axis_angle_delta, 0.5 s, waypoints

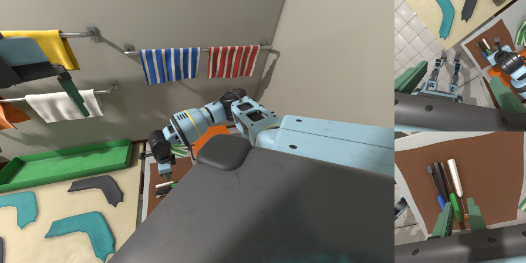R 414 -268 873, 1 -2 -100, 77 -64 2, 25. L 427 -61 1279, 0 0 -100, 0 -100 0, 110. Base. Head -54 40. Camera 105 -69 1417, 45 -62 -64, -81 -58 0

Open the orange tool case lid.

right position: 0.1 -4.2 6.1; rotation: -0.30 0.12 -0.95 33.1
base: 0.0 0.0 0.0
